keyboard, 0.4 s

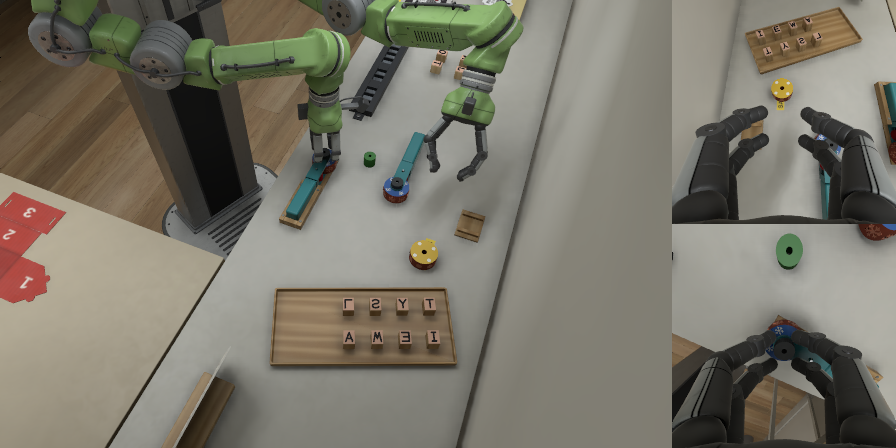R -25 820 756, -1 100 0, 16 0 -99, 16, tips 19 -16 147, 18 16 146, -18 16 147, -18 -16 147. L 216 725 622, -24 78 -57, -93 0 38, 36, tips 18 26 147, 18 -26 146, -18 -26 147, -18 26 146. Base. Camera 874, 0 83 56, 100 0 0

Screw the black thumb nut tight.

R> f1 x6 thumb 0 4 -1 index 0 -3 -1 middle 0 -5 -1 ring 0 5 -1
